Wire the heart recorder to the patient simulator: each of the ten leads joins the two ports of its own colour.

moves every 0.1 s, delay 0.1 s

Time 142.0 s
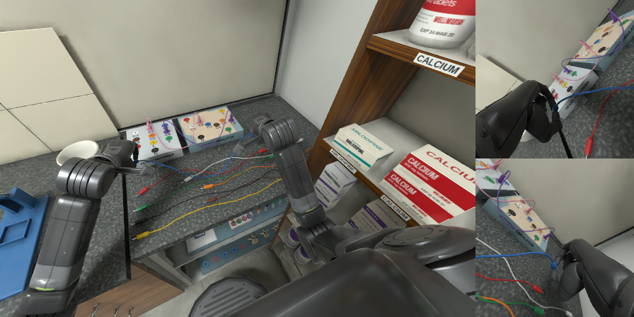C548 R516605371509591539459467585002t518534606i519558607m506545564r490543556l478542551e556624290 L420607341481593532509534407002t518466606i520442607m507455562r490457556l478458551e408616243

R471488525493504516500t500504498e486483528 L498491537499489485500e514486536
R472488525493503516500e487482527 L498490537499489485500e504479534
R471489525492503516500t500505497i500495497m500500499e487482525 L498490537499489485500e497473531
R471490524492503516500t501506497i501494497e488481523 L498491537500488485500e494471528
R471491524492504515500t501507496e492479523 L499491536500488486500e496470527
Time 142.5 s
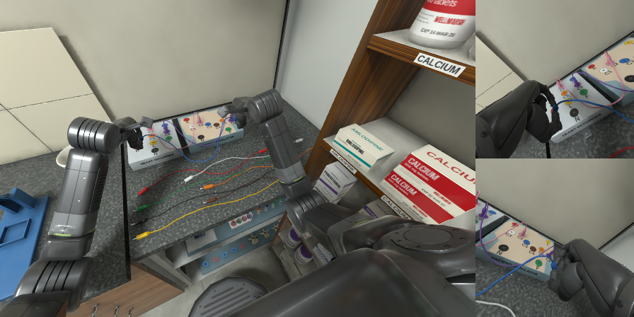C549 R498599386482595525475471593002t517534606i518558607m506545563r490543556l478542551e549615305 L420603363504596528538524411002t517466606i520442608m507455562r490457556l478458551e413606262

R471492524491504515500t501509496i501493496e494479522 L499492537501488486500e498469526
R472493524491504515500t501509495i501492496e491479520 L500492538502487485500e500468525
R472495522491504515500e491480517 L500492538503487485500e507471525
R473497521492505515500e494481516 L501492537504488486500
R475498520492506515500e491483513 L502494537505488486500
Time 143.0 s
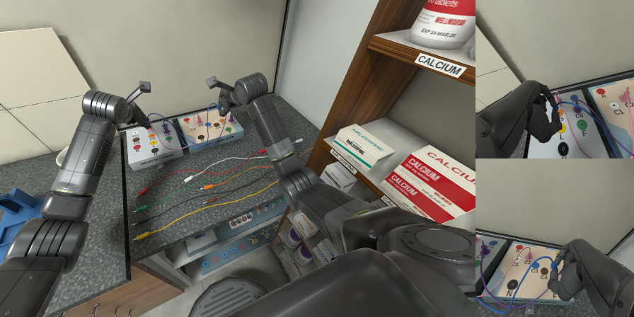C549 R483597397459590511488482598002t517534606i518558607m506545563r490543556l478542551e544604315 L420599383522592532562512422002t517466606i520442608m507455562r490457556l478458551e413591275

R477500519492507515500e489486509 L503496536506488486500
R477502516492508515500e490488507 L504498535508489487500
R480506514493508514500e494491505 L505501532510490487500e517480515
R484509511494508513500e496495503 L506505527510491488500e512481511
R490510507495506510500e499498501 L503507518508492490500e507486507
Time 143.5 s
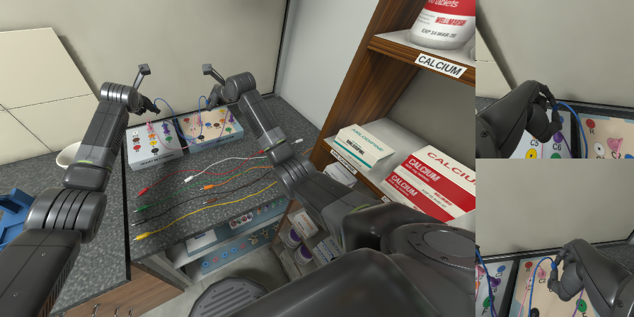C549 R470598407438578506504496600002t517534606i518558607m506545563r490543556l478542551e540597320 L423599402536580548577503437002t517466606i520442608m507455562r490457556l478458551e423580285

R494510503497504507500t501507497i501495497e500501500 L502508510505495493500e506492505
R498506500t501504498i501497498e501501500 L500506503t502492496i500507496
R499501499500501501500 L500501500501499499500t502495498i499505498
Li499504498
L500499498501500500500m500500501
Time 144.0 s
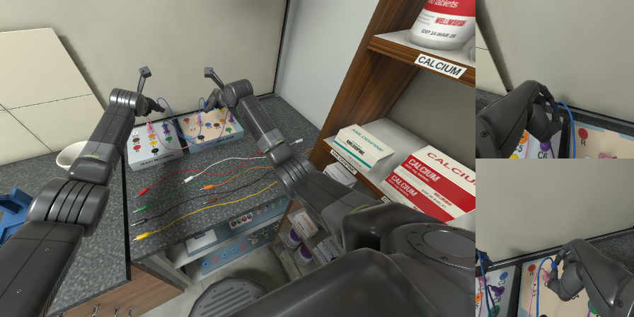C549 R468602408432573506509500600002t517534606i519558607m506545563r490543556l478542551e540597320 L424601407539574555582500442002t518466606i519442608m507455562r490457556l478458551e425576287

hold
Lr500500501
R500499498
hold
L499498497
hold
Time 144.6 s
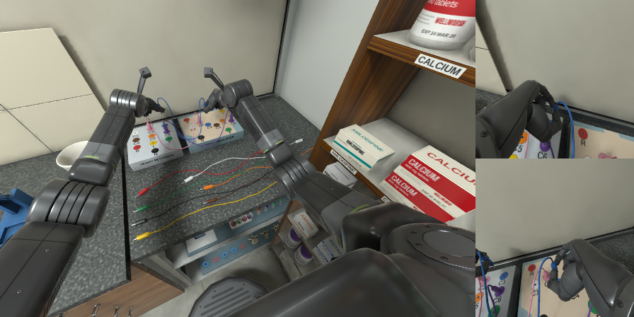C549 R468602408432573506509500600002t517534606i519558607m506545563r490543556l478542551e540597320 L424602407539573556581500442002t518466607i518442608m507455563r490457557l478458551e425576287

L499499497
hold
hold
hold
R500501499e496502500 L500502498e504502502
R500508499e491512498 L500509499e509513503
